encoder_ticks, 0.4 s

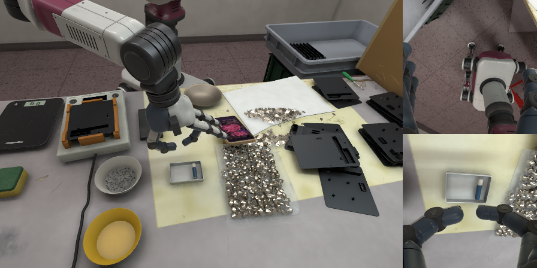R joints 123 78 68 85 101 77 130, 564 -539 97, 9 13 -99, 58 80 16, 13, tips 0 -16 129, 23 102 129, 0 15 130, -23 102 129. L joints 149 47 75 110 121 95 -29, 500 209 324, 0 0 -100, 0 -100 0, 126, tips 0 76 145, 23 -74 147, 0 -74 147, -23 -74 147. Torso joints 120. Camera 786 -799 489, -38 59 -72, 82 57 4
3448,2936,2816,3014,3195,2924,3533,13,0,-16,129,23,102,129,0,15,130,-23,102,129,3739,2582,2901,3303,3425,3134,1721,126,0,76,145,23,-74,147,0,-74,147,-23,-74,147,120

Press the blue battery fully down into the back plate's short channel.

3393,2861,2793,2938,3215,2833,3647,14,0,-17,129,23,102,129,0,14,131,-23,102,129,3739,2582,2901,3303,3425,3134,1721,126,0,76,145,23,-74,147,0,-74,147,-23,-74,147,120
